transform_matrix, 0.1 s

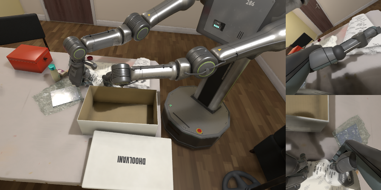R 785 -325 746, -58 -29 -76, 79 5 -62, 0, tips 15 47 149, 20 62 150, 8 53 76, -12 51 67, -26 49 61. L 698 -191 735, 3 -4 -100, 25 97 -3, 83, tips 146 -24 50, 25 -125 148, 5 -126 149, -15 -126 145, -32 -83 130. Camera 997 336 1367, -46 -49 -74, -78 62 7
right matrix: -0.218 0.785 -0.580 0.785 0.956 0.054 -0.287 -0.325 -0.194 -0.617 -0.763 0.746; gripper: 0.000; thumb: 0.015 0.047 0.149; index: 0.020 0.062 0.150; middle: 0.008 0.053 0.076; ring: -0.012 0.051 0.067; little: -0.026 0.049 0.061
left matrix: -0.967 0.253 0.026 0.698 0.252 0.967 -0.040 -0.191 -0.035 -0.032 -0.999 0.735; gripper: 0.083; thumb: 0.146 -0.024 0.050; index: 0.025 -0.125 0.148; middle: 0.005 -0.126 0.149; ring: -0.015 -0.126 0.145; little: -0.032 -0.083 0.130

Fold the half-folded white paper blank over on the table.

right matrix: -0.337 0.760 -0.555 0.786 0.908 0.106 -0.406 -0.325 -0.250 -0.641 -0.726 0.750; thumb: 0.018 0.057 0.146; index: 0.021 0.054 0.147; middle: 0.008 0.053 0.078; ring: -0.012 0.050 0.070; little: -0.025 0.049 0.063
left matrix: -0.967 0.254 0.027 0.698 0.253 0.967 -0.034 -0.190 -0.035 -0.026 -0.999 0.734; index: 0.025 -0.124 0.148; middle: 0.005 -0.124 0.149; ring: -0.015 -0.125 0.145; little: -0.030 -0.083 0.129
